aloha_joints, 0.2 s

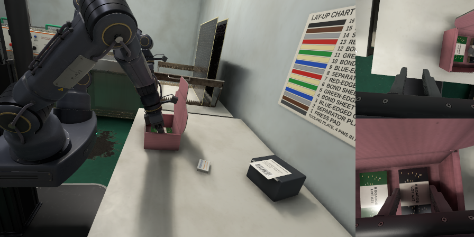R joints -2 42 33 114 -78 49 87, 461 -46 25, 38 0 -93, -2 -100 0, 56. L joints 43 6 46 111 -17 56 10, 407 229 153, 18 -17 -97, -1 -98 18, 30. Torso joints 346. Base. Camera 359 -726 392, 20 90 -37, 98 -16 14
[0.744, 0.097, 0.806, 1.943, -0.301, 0.979, 0.182, 0.27, -0.031, 0.728, 0.576, 1.985, -1.364, 0.862, 1.526, 0.51, 0.346, 0.000, 0.000, 0.000]

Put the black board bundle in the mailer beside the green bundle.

[0.744, 0.097, 0.806, 1.943, -0.301, 0.979, 0.182, 0.27, -0.033, 0.735, 0.569, 1.988, -1.377, 0.856, 1.538, 0.64, 0.346, 0.000, 0.000, 0.000]
